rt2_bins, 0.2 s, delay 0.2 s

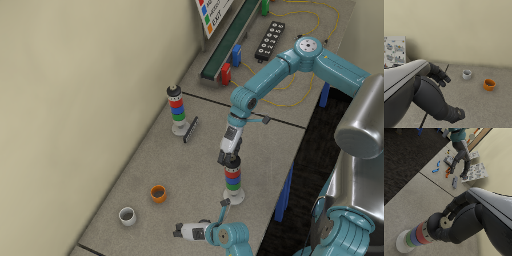R 453 13 271, 0 0 -100, 18 98 0, 31, tips 15 23 125, 22 70 126, 4 70 125. L 470 282 256, 33 -47 -82, -81 -58 0, 65, tips 15 -7 124, 21 -87 125, 4 -87 125. Base. Camera 85 775 1554, 34 -51 -79, -89 -44 -10

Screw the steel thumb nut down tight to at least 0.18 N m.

0 127 128 128 128 127 209 172 128 128 128 128 128 128 128 128 128 128 128 128 128 128 128 82 128 128 128 128 128 128 128 128 128 128 128 128
